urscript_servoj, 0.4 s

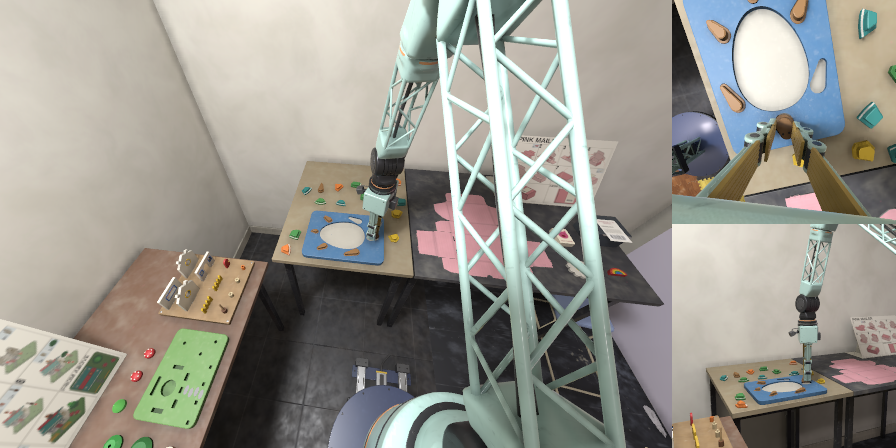R joints -13 47 117 0 16 -55, 688 151 819, 0 0 -100, 93 -36 0, 31. Torso joints 156. Base. Camera 57 221 1582, 65 9 -76, 14 -99 0
servoj([-0.2268, 0.8159, 2.0493, -0.0050, 0.2781, -0.9678])
rq_move(211)
set_torso([0.156])
set_base([0.000, 0.000, 0.0000])

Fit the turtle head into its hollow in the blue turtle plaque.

servoj([-0.2269, 0.8264, 2.0497, -0.0064, 0.2661, -0.9661])
rq_move(215)
set_base([0.000, 0.000, -0.0001])
